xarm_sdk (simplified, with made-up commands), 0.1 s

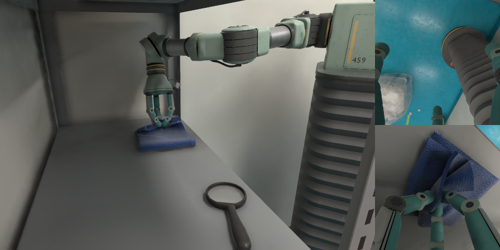R 420 -580 997, 22 22 -95, 68 67 31, 5, tips 0 -14 146, 8 4 148, -8 3 147. L 418 141 1151, 0 0 -100, 0 -100 0, 142, tips 0 82 147, 71 -41 147, -71 -41 147. Camera 1093 -154 1275, -84 -42 -34, -44 90 0
right.set_servo_cartesian([419.7, -580.2, 997.3, 161.9, 0.0, 134.6])
right.set_gripper_position(28)
right.move_thumb(0.0, -13.6, 145.8)
right.move_index(7.9, 4.0, 148.0)
right.move_middle(-8.0, 3.4, 147.2)
left.set_servo_cartesian([418.1, 141.0, 1151.4, -180.0, 0.1, 0.2])
left.set_gripper_position(850)
left.move_thumb(0.0, 82.0, 146.6)
left.move_index(71.1, -41.0, 146.5)
left.move_middle(-71.1, -41.0, 146.5)

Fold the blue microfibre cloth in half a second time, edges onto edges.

right.set_servo_cartesian([419.0, -581.1, 996.9, 161.9, 0.0, 134.6])
right.set_gripper_position(14)
right.move_thumb(0.0, -1.8, 140.1)
right.move_index(-12.2, -7.0, 134.7)
right.move_middle(10.0, -6.1, 135.1)
left.set_servo_cartesian([417.9, 140.9, 1151.4, -180.1, 0.1, 0.2])
